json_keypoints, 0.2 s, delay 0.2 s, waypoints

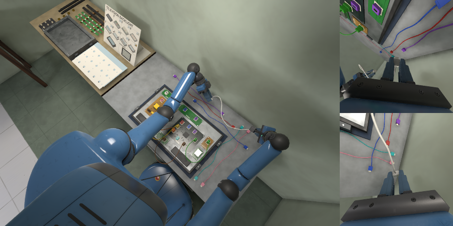R 738 -47 179, 31 36 -88, 70 54 47, 17. L 671 292 134, 11 -71 -70, 77 50 -39, 17. Base. Camera 205 -39 1155, 18 36 -92, 83 -56 -6
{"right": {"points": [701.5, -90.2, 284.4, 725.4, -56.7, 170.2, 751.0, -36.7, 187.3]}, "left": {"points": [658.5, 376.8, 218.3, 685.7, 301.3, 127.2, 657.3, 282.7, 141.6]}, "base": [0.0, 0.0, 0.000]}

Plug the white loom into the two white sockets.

{"right": {"points": [699.8, -86.8, 285.5, 729.7, -49.3, 175.1, 743.6, -38.4, 184.4]}, "left": {"points": [656.2, 379.9, 218.6, 677.1, 299.8, 131.2, 661.7, 289.8, 139.0]}, "base": [-36.2, 53.1, 0.066]}
